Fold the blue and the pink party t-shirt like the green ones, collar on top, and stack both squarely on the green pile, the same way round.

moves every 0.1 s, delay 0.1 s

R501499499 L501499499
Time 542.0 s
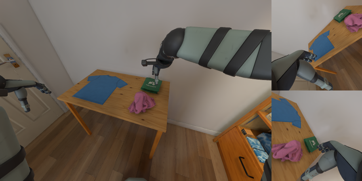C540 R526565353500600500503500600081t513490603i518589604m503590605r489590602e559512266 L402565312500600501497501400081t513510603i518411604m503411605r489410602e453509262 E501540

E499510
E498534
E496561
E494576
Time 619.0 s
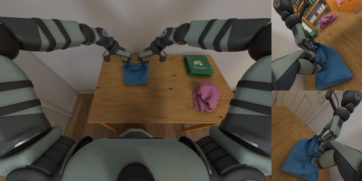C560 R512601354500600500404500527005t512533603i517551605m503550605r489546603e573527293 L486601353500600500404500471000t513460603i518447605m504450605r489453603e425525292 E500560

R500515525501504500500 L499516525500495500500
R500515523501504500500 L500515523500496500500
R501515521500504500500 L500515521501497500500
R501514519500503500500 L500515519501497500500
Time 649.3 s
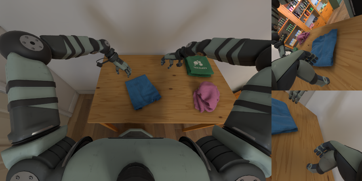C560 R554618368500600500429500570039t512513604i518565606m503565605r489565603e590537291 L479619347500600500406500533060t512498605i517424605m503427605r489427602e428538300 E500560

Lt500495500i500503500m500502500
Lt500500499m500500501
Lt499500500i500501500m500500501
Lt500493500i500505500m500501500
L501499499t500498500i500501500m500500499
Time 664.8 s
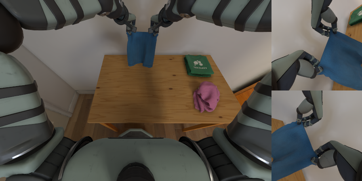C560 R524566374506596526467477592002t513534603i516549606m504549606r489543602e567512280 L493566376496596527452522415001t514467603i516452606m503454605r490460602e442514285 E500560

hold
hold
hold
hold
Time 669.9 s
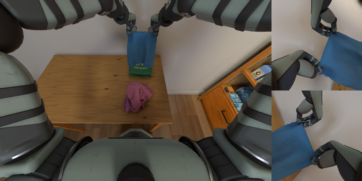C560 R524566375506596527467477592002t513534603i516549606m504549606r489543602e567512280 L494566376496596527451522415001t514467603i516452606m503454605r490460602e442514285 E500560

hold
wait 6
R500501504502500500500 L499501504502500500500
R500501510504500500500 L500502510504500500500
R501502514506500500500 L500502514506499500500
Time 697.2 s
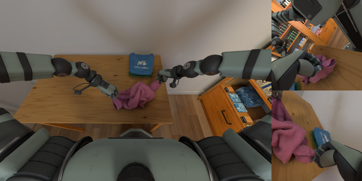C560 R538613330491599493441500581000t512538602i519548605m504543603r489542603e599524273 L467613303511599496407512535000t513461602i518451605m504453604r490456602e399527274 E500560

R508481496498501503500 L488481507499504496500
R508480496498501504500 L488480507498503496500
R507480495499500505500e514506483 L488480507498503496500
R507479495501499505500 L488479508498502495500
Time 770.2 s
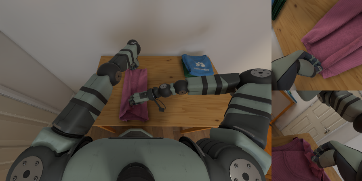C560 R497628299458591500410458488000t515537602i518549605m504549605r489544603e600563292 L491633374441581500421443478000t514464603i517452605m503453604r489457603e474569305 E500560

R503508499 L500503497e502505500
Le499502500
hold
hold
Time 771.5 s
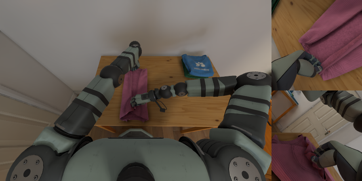C560 R499632299456590499411457486000t515537602i518549605m504549605r489544603e601565292 L491634374438579500423440479000t514464603i517452605m503453604r489457603e475570304 E500560

hold
R498499499500501498500 L498499498500500497500e495495503
R498499499500501496500t499506497i499493497m500498498r500503500 L498499498500500495500t501490496i500508497m500503499r500498500e490486504
R497499499500501495500t498493501i500503500m500506500r500510500 L498498498500499494500t500502500i500500499m500496500r500492500e489486503
R497499499500500494500t498482502i500511500m500512500r500515500 L499498497501499493500t499512501i500493500m500492501r500488500
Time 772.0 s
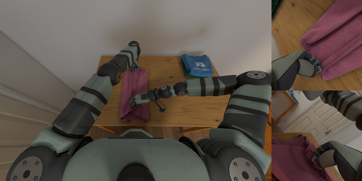C560 R498632299459591500410459487000t515537602i518550605m504549605r489545603e600564293 L491635374441581500421443479000t514464603i517452605m503453604r489456603e473566305 E500560

R497499500500501494500t498480503i500513501m500513501r500511499e495496504 L499498498501499493500t499515502i500491501m500491501r500491499
R498499500500501494500t499485502r500509500 L499497498501499494500i500492501r500493500
R498499499500501494500i500504500m500503500r500505500 L499498498500500494500t500506501r500496500
R497499499500500495500t500498500i500501500r500504500 L499498498500500494500
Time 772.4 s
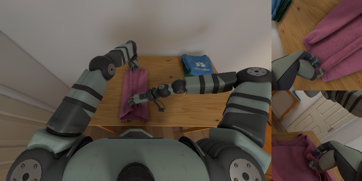C560 R498632299467594500406467488030t512518605i518561605m504562605r489559602e598562294 L491634374449586500416450477020t513477604i517445606m503444605r489445602e468560306 E500560

R497499499500500495500 L498499498501499493500
R497499500500501494500 L498499499501499493500
R497499499500501494500 L498499499500499494500
R498499499500501494500 L499498498500499494500
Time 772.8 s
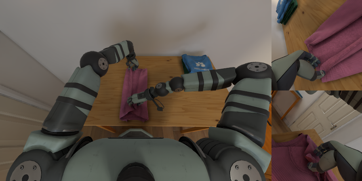C560 R497631300475597500404475489033t512517605i518562605m504562605r489563602e594558296 L492634373458591500412459476023t513479605i517443606m503443606r489443602e462557307 E500560

R499499499500501494500 L500499498501499492500
R501501499500500493500 L501500499501499490500
R502501499500500492500 L500500499501498488500
R503501499500501491500 L500500499501497488500
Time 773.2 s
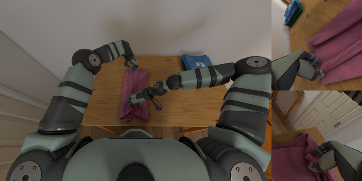C560 R498632300484599500402484489033t512517605i518562605m504562605r489563602e590554298 L493634373468595500408469475023t513479605i517443606m503443606r489443602e456556308 E500560

R504501499500501491500 L501500499501498487500
R506501499500501491500 L502501498500498487500
R508500499500501493500 L503500498500498490500
R510500499 L504499499500498494500
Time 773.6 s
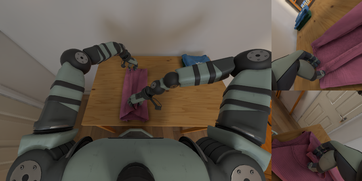C560 R500632300497600500400497491033t512517605i518562605m504562605r489563602e586548299 L494634373487599500405487472023t513479605i517443606m503443606r489443602e446557309 E500560

R513500499500501499500 L506499499501498496500
R516499499500502500500 L507499499501498497500
R517499499500502500500 L507499498500499497500
R518500499 L506499499500499497500
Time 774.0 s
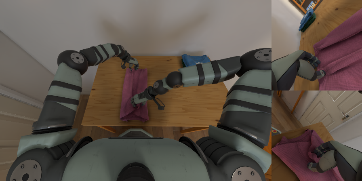C560 R506632300500600500400500493033t512517605i518562605m504562605r489563602e589547297 L497634373494600500405495469023t513479605i517443606m503443606r489443602e443558309 E500560

R518500500500501500500 L505499499500498497500
R519499500500502500500 L504499499500497497500
R518495500501504499500 L502495498500496498500
R517490501500505499500 L499489497500495498500r500499500
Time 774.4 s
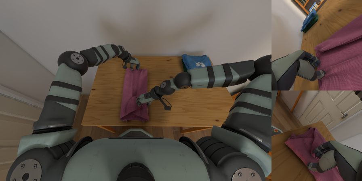C560 R514632300499600500400499495033t512517605i518562605m504562605r489563602e597548291 L500634373499600500406499466023t513479605i517443606m503443606r489443602e443559309 E500560

R516479506500506500500 L495478496501492499500t500501500i500499500m500499500
R514471511500508500500 L493470495500490500500e486481495
R510476514500510499500e510493486 L491475495500490500500t500502500i500498500m500498500r500499500e487485495
R506486517500512499500 L490486496499491500500t500501500i501500500m500499500
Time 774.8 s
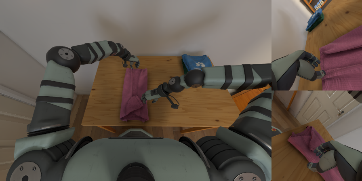C560 R521625303500600500400500504033t512517605i518562605m504562605r489563602e604544283 L498626372500600500410500456025t513479605i517442606m503442606r489442602e438552308 E500560

R503493521499514499500 L489493498499491501500t500502500i500499500m500499500r500498500
R502494523499514499500m500501500 L489494498499492501500t500501500r500499500
R502495525500514499500 L488495497499492501500t500501500i500499500m500499500r500499500
R502495527500514499500 L488495497499492501500
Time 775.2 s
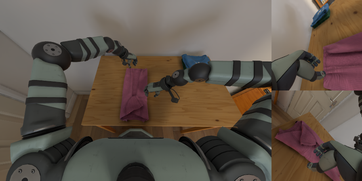C560 R523620311501600499403501524033t512517605i518562605m504562605r489563602e604542281 L494622371499600499417499444027t513481605i517441606m503441606r489440602e434548306 E500560

R501496529500514498500 L487496497499492501500t500501500i500499500m501499500r500499500
R501497532500513498500 L486496497500492501500
R501498533500513499500 L486497497499492501500t500502500i500499500m500499500r500499500
R501498534500513499500 L486498498499493501500t500501500
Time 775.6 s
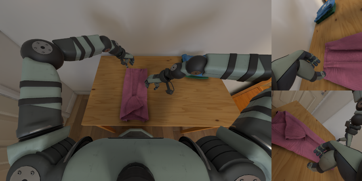C560 R524619325503600498410504543033t512516605i518562605m504563605r489563602e600540285 L489620371498600498424497435029t512481605i518440606m504440606r489439602e430545304 E500560

R501497536500512499500 L486498498499493501500t500501500i500499500m500498500r500499500
R500497537500512499500e484502515 L486498498499493501500m500499500
R499498536500511499500 L486498498500493500500t500501500i500499500m500499500r500499500
R500499536500511499500 L486498498500494500500
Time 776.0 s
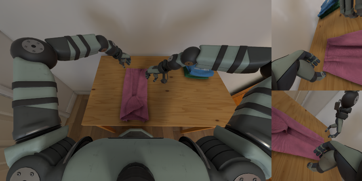C560 R525618340504600497420505559033t512516605i518562605m504563605r489563602e594540290 L483620370497600496432495427031t512482605i518439606m503438606r489438602e427543303 E500560

R500499536500510500500 L486499498499494501500t500502500i500499500m500499500r500499500
R500499536500510500500 L487498499499494501500t500501500
R500499534500509499500 L488499499499495501500t500501500i500499500r500499500
R499499531500508499500 L488500498500495501500
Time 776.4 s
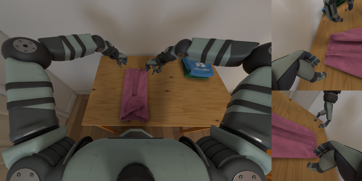C560 R525618356504600495430506571033t512516605i518562605m504563605r489563602e586541296 L477619370497600495439494421033t512484605i518438606m503438606r489438602e424542301 E500560

R499499519500505500500 L492500498500497500500
L497499499
hold
hold
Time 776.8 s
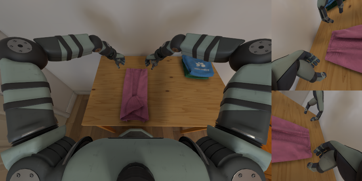C560 R525618365504600494435507576033t512516605i518562605m504563605r489563602e581542299 L474620370497600494443493418034t512484605i518437606m503437606r489437602e422542300 E500560

hold
hold
L500499500
L501499501
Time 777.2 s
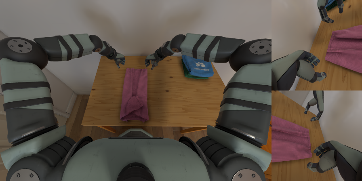C560 R525618365504600495435507576033t512516605i518562605m504563605r489563602e581542299 L474619370496600494443493418034t512484605i518437606m503437606r489437602e422542300 E500560

hold
hold
hold
R498503501500502500500 L503502500500499500500
R496506504500505500500 L506505501500498500500
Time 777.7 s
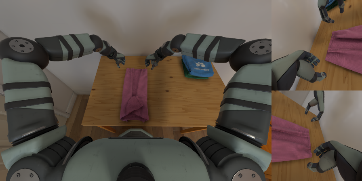C560 R525618365504600495435507576033t512516605i518562605m504563605r489563602e581542299 L474619370496600494443493418034t512484605i518437606m503437606r489437602e423542300 E500560

R494508506501506500500 L508508502501497500500
R493509507501506500500 L509508503501497500500
R492510507500507500500 L510508503500497500500
R493510508500508500500 L510509504500496500500
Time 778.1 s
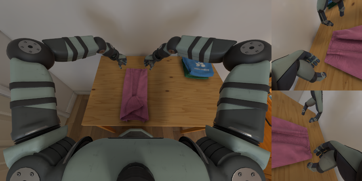C560 R522621368504600495442506581033t512516605i518562605m504563605r489563602e577544301 L477623372497600495446494416034t512484605i518437606m503437606r489437602e426544302 E500560

R493511508501508500500 L510510504501496500500
R493511508501508500500 L510510503501496500500
R493510507501507500500 L510509503501497500500
R492509506501507501500 L509508503501497499500
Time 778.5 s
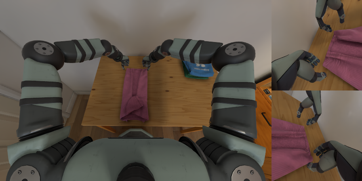C560 R519626372503600495452506587033t512516605i518562605m504563605r489563602e572547304 L482627374497600495451494413034t512484605i518437606m503437606r489437602e431547305 E500560

R494508506501506501500 L508507502500497499500
R495506504500505500500 L507505502500498500500
R497503502 L504503501
hold
